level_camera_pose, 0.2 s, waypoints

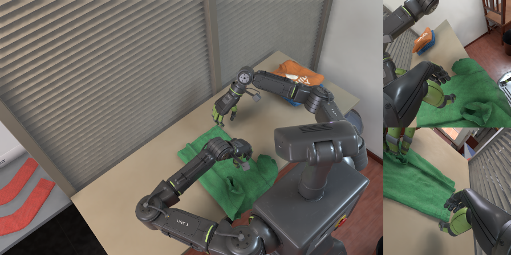R 14 1200 936, -1 100 -2, -87 -2 -50, 36, tips 15 22 124, 21 72 125, 4 72 125, -13 73 122, -27 74 110. L 60 1174 713, 0 100 1, -70 0 -71, 36, tips 15 -22 125, 21 -72 125, 4 -72 125, -13 -73 122, -28 -75 109. Base. Camera 1290, -9 79 60, 99 12 0
R503800484499600498413498450036t500500500i500500500m500500500r500500500l500500500 L515793428500600501430500429036t500500500i500500500m500500500r500500500l500500500 B500500500

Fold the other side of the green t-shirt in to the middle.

R499804486499600498413498450036i500499500l500499500 L531797435499600500431500428036m500501500r500501500l500501500 B499500500
